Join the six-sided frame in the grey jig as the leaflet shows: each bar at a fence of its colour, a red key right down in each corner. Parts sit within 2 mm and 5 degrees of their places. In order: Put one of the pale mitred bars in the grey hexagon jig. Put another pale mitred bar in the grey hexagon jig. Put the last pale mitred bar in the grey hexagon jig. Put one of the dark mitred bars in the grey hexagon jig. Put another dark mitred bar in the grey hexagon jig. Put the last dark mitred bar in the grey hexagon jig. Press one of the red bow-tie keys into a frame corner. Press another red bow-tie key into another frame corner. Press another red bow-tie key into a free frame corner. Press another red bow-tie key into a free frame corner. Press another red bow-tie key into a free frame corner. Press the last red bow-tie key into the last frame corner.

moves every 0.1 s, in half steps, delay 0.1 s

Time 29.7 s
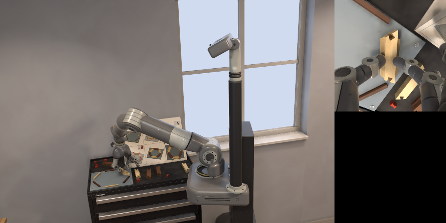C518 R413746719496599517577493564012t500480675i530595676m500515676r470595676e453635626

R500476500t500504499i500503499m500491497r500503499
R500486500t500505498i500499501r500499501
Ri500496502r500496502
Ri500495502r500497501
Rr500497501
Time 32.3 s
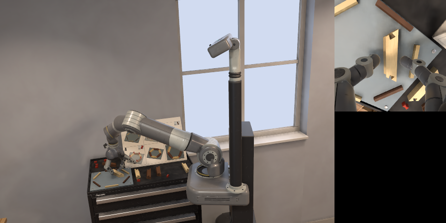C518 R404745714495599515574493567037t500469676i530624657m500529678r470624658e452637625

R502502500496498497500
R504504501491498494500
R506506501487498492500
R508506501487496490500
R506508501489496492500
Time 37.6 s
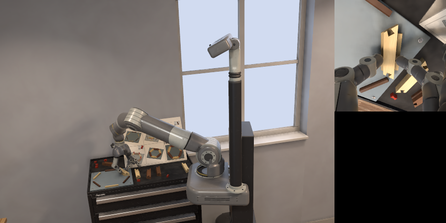C518 R415746717501600503577497564024t500474676i530599675m500522677r470599675e454637634

R566474505498510500500i500519487r500515490e514468488
R586486508498512500500i500515490m500502501r500513491
R596496507500512500500i500512491r500510492
R598498508500514500500i500507494r500509492
R598498506498514498500i500504496r500505495
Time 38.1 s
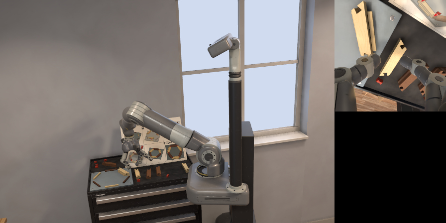C518 R433741719501600503582498557035t500470676i530620661m500528678r470619662e458628632

R600500508498514498500
R600500508500514500500r500505496
R600500508500514500500i500501499
R600500506498514498500
R600500508498514498500r500504496
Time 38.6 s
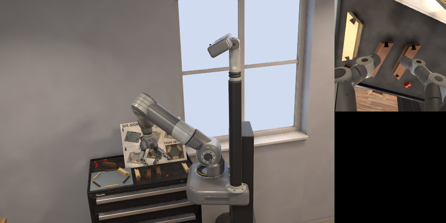C518 R460741721501600502589499546035t500470676i530624657m500528678r470621660e465619636

R600500508500514498500
R600498508500514498500e520488526
R598498508498514500500r500504496e520490529
R598500508498514500500
R598500508500514498500
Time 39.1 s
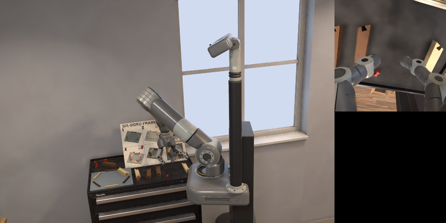C518 R488740723501600501594499533035t500470676i530624657m500528678r470621660e471615643

R594500507500512498500
R582500505500510500500
R558504505500508500500
R534506503500506498500
R514506498
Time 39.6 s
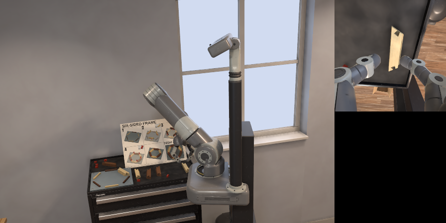C518 R511741725501600501597499523035t500470676i530624657m500528678r470622660e478612653

hold
hold
hold
R500512502
R500524502
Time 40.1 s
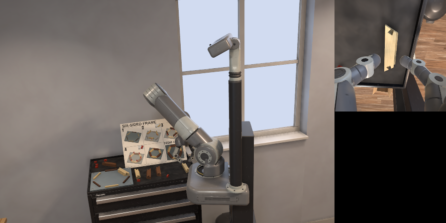C518 R513742725502600501598498522035t500470676i530624657m500528678r470622660e478613653

R502532502
R500534500
R500526500
R500516500
R500508500
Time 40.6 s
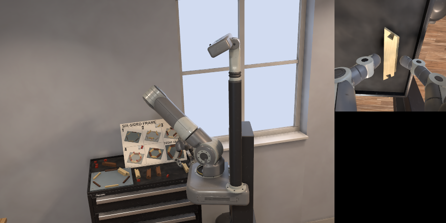C518 R513749725502600500598498522035t500470676i530624657m500528678r470622660e477617658

hold
hold
Rt500504500m500495500r500503497
hold
Rt500505500m500494500
Rt500504500m500494500
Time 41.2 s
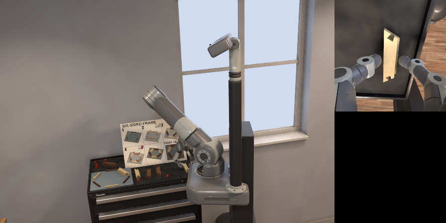C518 R513751725502600501598498522030t500472676i530624657m500525678r470621660e477618658

Rt500504500m500494500
Rt500504500m500494500
Rt500504500m500498500
Rt500502499i500499501m500495498
Rt500504498i500496504m500491496r500501499
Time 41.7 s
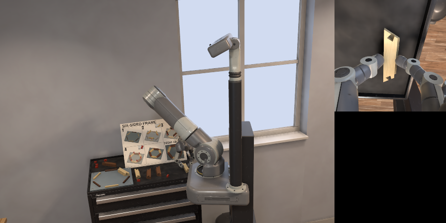C518 R513750725502600501598498522020t500476676i530624657m500520679r470621661e477617658

Rt500507497i500493506m500487495r500496503
R500498500i500492506m500489496r500493506
R500482500i500492506m500489496r500493505
R496464497i500492506r500495503
R483448491500494500500i500492505r500496503
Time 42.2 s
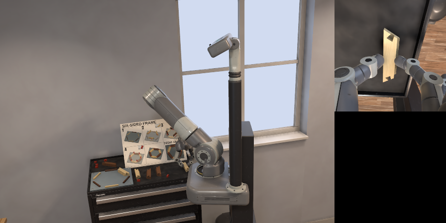C518 R513748726502600501598498522018t500477675i530615665m500518678r470612668e477617657

R464440486500484500500i500492505r500493504
R437460478498476500500i500492505
R418486471498468500500i500492505r500497502
R408498469500464500500i500492505r500496502
R408500467500466500500i500492504
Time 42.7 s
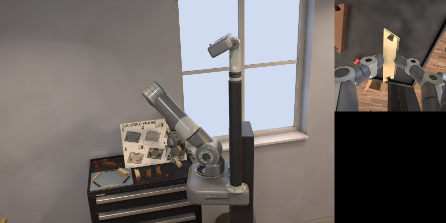C518 R498738720502600501591498542018t500477675i530602673m500518678r470605672e478609644

R410500465498466500500r500497501
R410500467498464500500r500497501e486502459
R410500467500464500500i500498501r500496502e486502461
R408500467500466502500
R410500465500466502500r500496502
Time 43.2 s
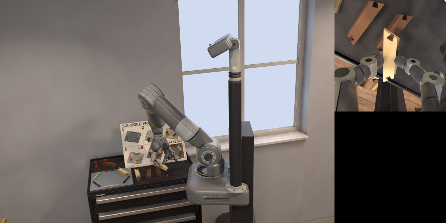C518 R473738710502600502572497570018t500477675i530596676m500518678r470598675e474608632

R412500468500466500500
R410500467500466500500
R410500467500466502500
R410500467500466502500
R410500467500466502500
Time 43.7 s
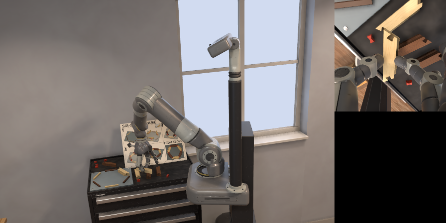C518 R448738701501600502545498589018t500477675i530595676m500518678r470596676e471609625

R408500467500464502500
R410500467500464500500
R412500468500466500500
R410500467500466502500
R410500467498466502500
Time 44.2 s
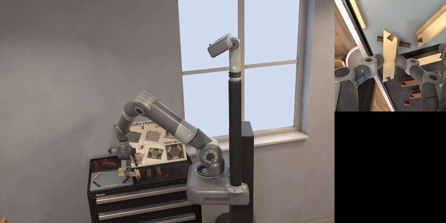C518 R422738692501600502513498599018t500477675i530595676m500518678r470596676e467614621

R412500470500466502500e477530492
R420508471500468502500e475532494
R429518473500472502500e476532500
R458526485500484500500e481526505
R485528495
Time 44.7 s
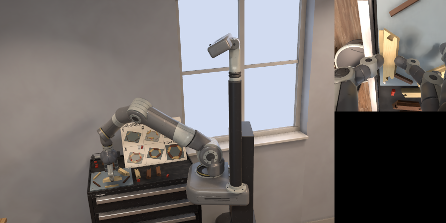C518 R401741684500600502483498599018t500477675i530595676m500518678r470595676e460622620

R498518500500500502500
hold
hold
hold
R500508502498500502500
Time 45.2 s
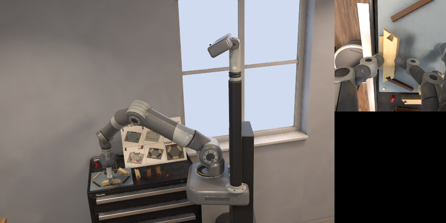C518 R400744684500600502483498598018t500477675i530595676m500518678r470595676e459624621

R499514504496500501500
R502514502496500499500
R502510500
hold
hold
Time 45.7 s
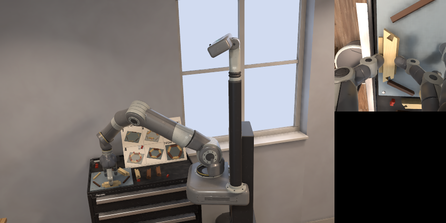C518 R400747684500600499483501598018t500477675i530595676m500518678r470595676e458626623

R500500500
hold
Rt500506498m500492497r500499500
Rt500502499m500497499
R500502500t500499500m500501500r500501500
Rt500498500m500502500r500501500
R500498500t500497500m500503500
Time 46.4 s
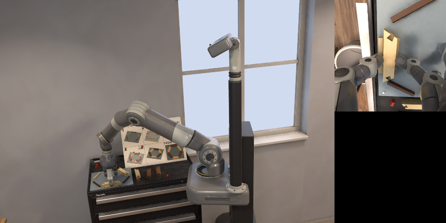C518 R400747684500600499483501598021t500476676i530595676m500519678r470596676e458626623

R502482502500502500500t500495500m500504500
R505468505500506500500i500514492m500506500r500514492
R514468512500516500500t500498500i500519489m500505500r500517490
R521476520500526500500i500520488r500516490
R526488524500532500500i500517488r500516489
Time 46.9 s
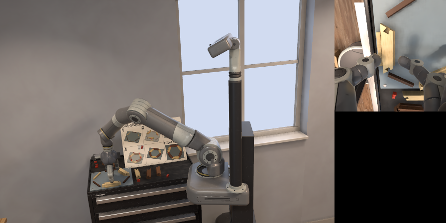C518 R402742686499600499492501600031t500471676i530609669m500526678r470609669e459623622

R528496527500536500500i500511491m500501500r500513490
R530500527500536498500i500507494
R530500527500536498500r500503497
R530500529500536500500i500502498r500505496
R528500527500536500500
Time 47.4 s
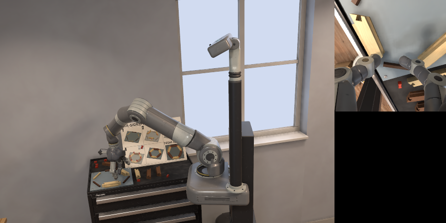C518 R410741693500600500526500597033t500471676i530624658m500527678r470620661e460623623

R528500527500536500500r500504496
R528500525500534500500r500501499
R530500527500534500500
R530500527500536500500
R528500529500536500500
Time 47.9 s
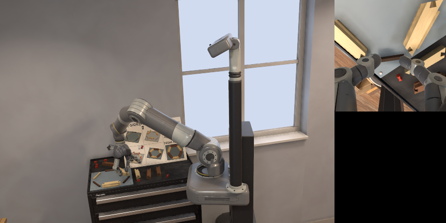C518 R418741701499600500557501582033t500471676i530624657m500527678r470625657e459624624

R528500527500534498500
R530500527500536498500e491514503
R530500527500536500500e491514503
R528500527500536500500
R528500529500534500500
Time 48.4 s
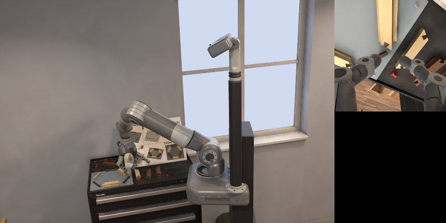C518 R426740708500600500582500557033t500471676i530624657m500527678r470625657e458626626

R528500527500534500500
R530500527500536500500
R526500524500534500500
R524500524500530498500
R518504517500520498500
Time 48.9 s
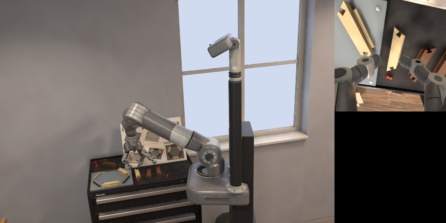C518 R434740716500600499596501527033t500471676i530624657m500527678r470625657e457629629

R511508510500512500500
R505506505502506500500
hold
R500498498500500500500
hold
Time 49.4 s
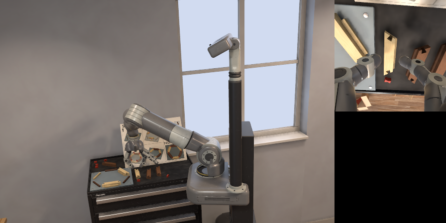C518 R436742718500600500598500519033t500471676i530624657m500527678r470625657e456631630

R500502500t500503500m500497500
R500512500i500499501m500495499r500498501
R500524500i500501500m500498500r500499500
R500532500t500502500i500500501m500496499r500499500
R502534500t500500501i500501500m500501500r500502499
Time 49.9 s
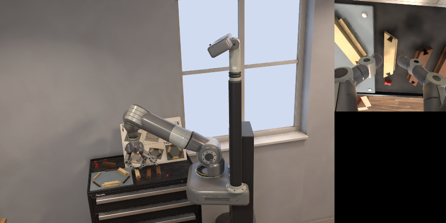C518 R436745718500600500598500519027t500474676i530625657m500524678r470623658e455632631

R500528500r500501500
R500518500r500501500
R500508500
hold
Rt500500499
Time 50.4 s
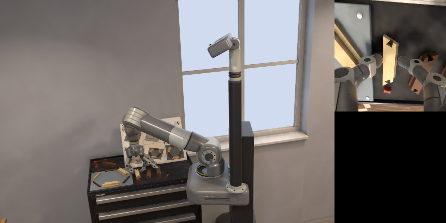C518 R436751718500600500598500519028t500474676i530625657m500524678r470624658e454636632

hold
Rt500505499m500497500
Rt500505500m500496500
hold
Rt500504500m500496500
Rt500501500m500499500
Rt500503499i500497503m500494498r500499501
Rt500506497i500493506m500490496r500495504
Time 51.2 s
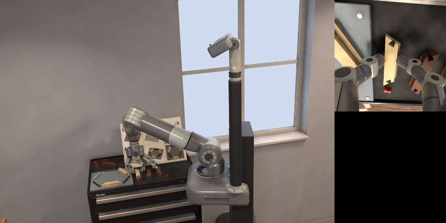C518 R436751718500600500598500519020t500478676i530625657m500521678r470624658e454636632

Rt500507497i500493506m500489496r500491507
R500498500t500508497i500492506r500492507
R500484500t500507498i500492506m500489497r500492506
R498464500i500492506r500492505
R484446499500504500500i500492505r500492505
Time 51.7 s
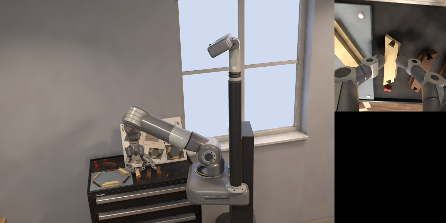C518 R436748718500600500598500519018t500479675i530614666m500520677r470613667e454635632

R462440498500510500500i500492505r500492505
R432460495500518500500i500492505r500492505
R410486496500524498500i500492505r500492504
R399500496498526498500
R397502496500526500500r500496502
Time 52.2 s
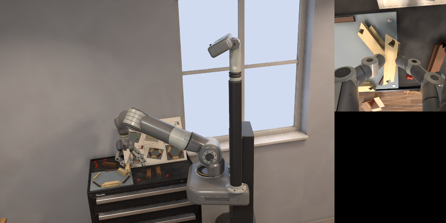C518 R419738717501600500600499503018t500479676i530602673m500520678r470600674e453636629

R401500496500526502500r500496502
R400500494500526502500
R399502496500526502500
R399504496502526502500
R410508496501524504500
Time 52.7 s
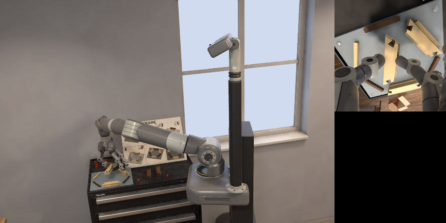C518 R391738715501600500597498478018t500479676i530600675m500520678r470596676e448651636

R426516496499520504500
R456526499500512502500
R482530501
R496520501
hold
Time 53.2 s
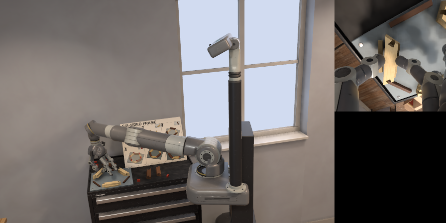C518 R378744714501600500594499466018t500478676i530600675m500520678r470595676e448665647

hold
R500500500500500502500
hold
R500498500
hold
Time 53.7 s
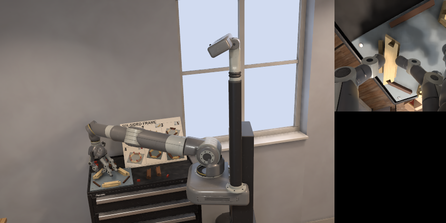C518 R378744714500600500594500466018t500478676i530600675m500520678r470595676e448665646

hold
hold
hold
R500498502
hold
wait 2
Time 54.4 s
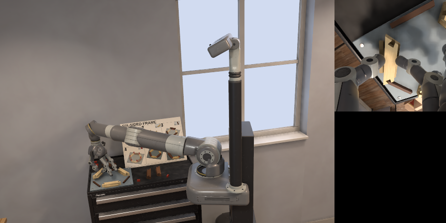C518 R377744715500600500594500466018t500478676i530600675m500520678r470595676e448665646

R498508500498498502500
R496516499498496502500
R498516502
R498510502
hold
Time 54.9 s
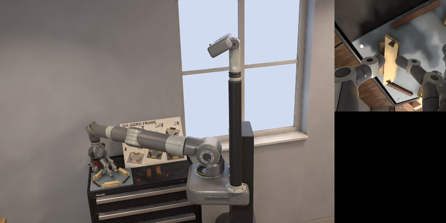C518 R377746715499600499595500468018t500478676i530600675m500520678r470595676e448667648

hold
R500500500
hold
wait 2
R500502500t500504499m500495498
Rt500499500m500499500
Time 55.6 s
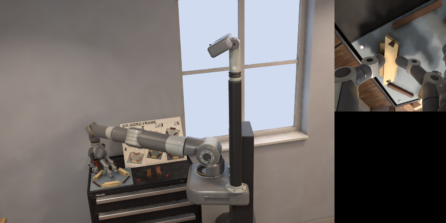C518 R377747715499600499595500468018t500479676i530600675m500520678r470595676e448667648

Rt500498500m500501500
R500498500t500497500m500503500
R502484500t500496500m500504500
R508468501500498500500t500493500i500507496m500507500r500508496
R533468499500494500500i500514491m500505500r500517491e494464463
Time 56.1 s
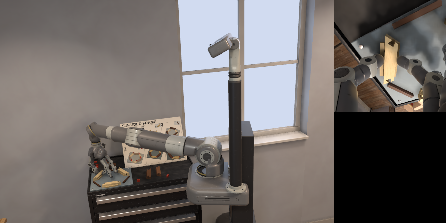C518 R377746715499600499595500468024t500475676i530600675m500523678r470595676e448666648

R561476498500492500500i500519487r500520487e489452440
R582484495500490498500i500516488r500518487
R596492495499488496500i500511491m500501500
R602500496499486496500i500507494r500509493
R602502496501484496500r500505496
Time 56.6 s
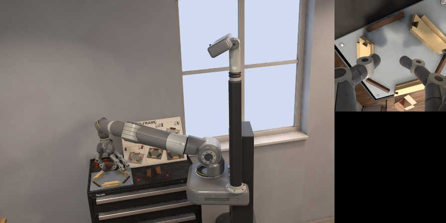C518 R394740714499600499597500475035t500470676i530620660m500528678r470619661e447653634

R602500494501486494500
R602498494501486494500r500501499
R602500496499486496500
R602500496499486496500e514464486
R602500496501486494500
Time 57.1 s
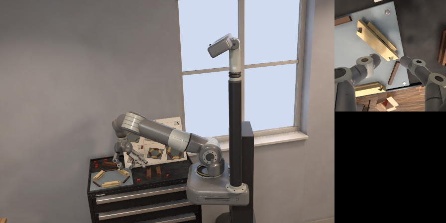C518 R422741713501600499599499489036t500470676i530624657m500528678r470624657e451638626

R600500496501486494500
R596500497501488496500
R589500498501488496500
R567502499501490496500
R539506498
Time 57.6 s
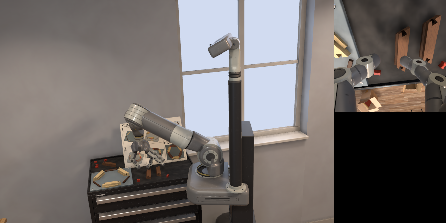C518 R449741712504600500600496503036t500470676i530624657m500528678r470624657e457628624

R516506499498498498500
hold
R502500500
hold
R500500500
